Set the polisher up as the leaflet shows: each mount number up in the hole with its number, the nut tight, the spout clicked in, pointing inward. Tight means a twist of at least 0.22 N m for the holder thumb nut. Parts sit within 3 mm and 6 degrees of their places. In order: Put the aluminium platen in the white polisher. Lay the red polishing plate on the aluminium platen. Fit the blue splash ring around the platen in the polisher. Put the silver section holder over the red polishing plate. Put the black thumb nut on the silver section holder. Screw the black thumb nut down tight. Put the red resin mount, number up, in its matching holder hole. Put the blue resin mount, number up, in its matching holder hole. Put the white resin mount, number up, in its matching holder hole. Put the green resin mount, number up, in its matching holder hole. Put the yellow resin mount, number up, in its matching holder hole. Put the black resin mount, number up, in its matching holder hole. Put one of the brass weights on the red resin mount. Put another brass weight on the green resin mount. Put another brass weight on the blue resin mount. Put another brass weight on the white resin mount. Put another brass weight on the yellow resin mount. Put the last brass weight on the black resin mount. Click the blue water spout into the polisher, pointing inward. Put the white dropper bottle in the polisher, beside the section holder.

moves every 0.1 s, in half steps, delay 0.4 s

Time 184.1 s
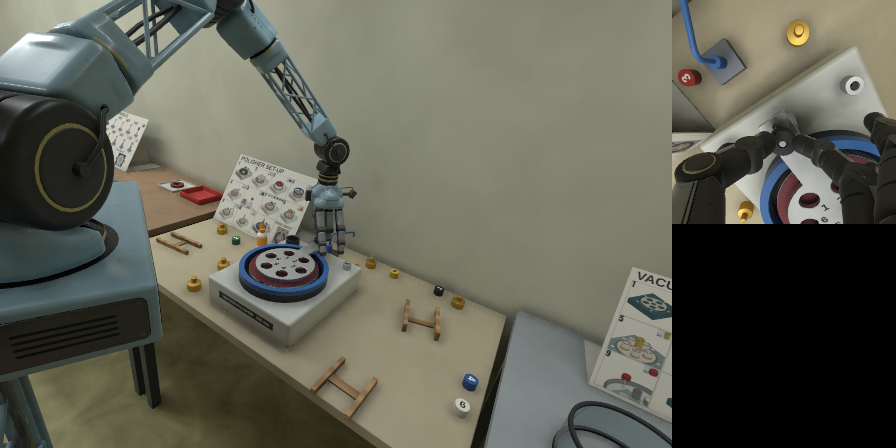C524 R504619487501600501534501406012t500482672i530595676m500517675r470605672e433470441

R492500501t500488503i500520488m500510502r500516487
Rt500483503i500521487m500515502r500515489
R496502502500482500500t500481504i500517487m500517503r500509493
R500506500498452500500t500488502
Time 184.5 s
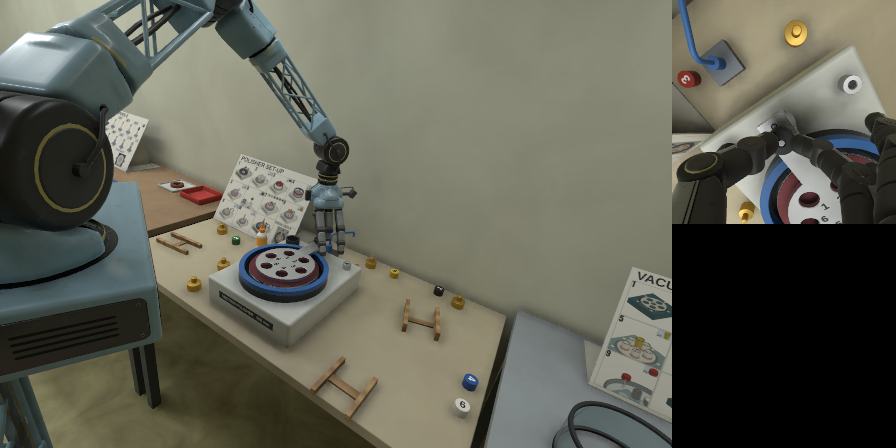C524 R504619487501600501534501406012t500482672i530596676m500517675r470606672e432470441

R502504498498428500500t500496501m500504501r500505495
R500504498498420502500i500505496
R500502500500420502500i500505496m500499500r500504496
R500502500500420500500
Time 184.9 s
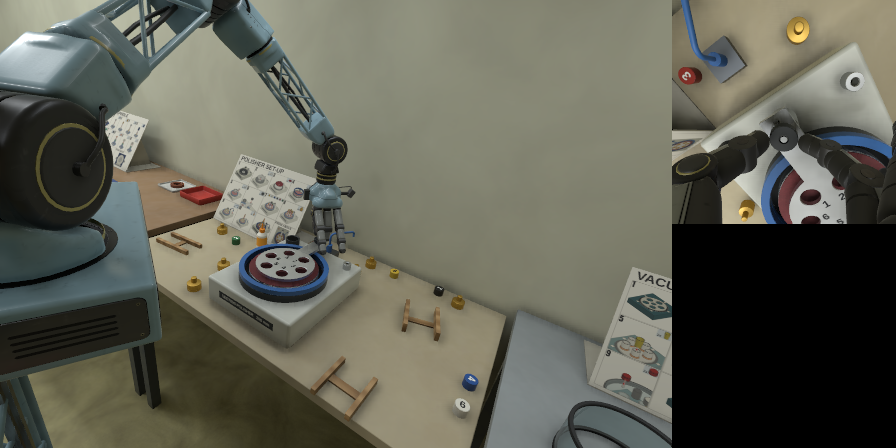C524 R502619487501600501538500407037t500469675i530620661m500529677r470619662e432470441

R500502500500420500500i500503497
R498504500500420500500e534490486
R498504500500434502500t500504500m500496500r500504496
R498502498500458502500t500508500m500492500
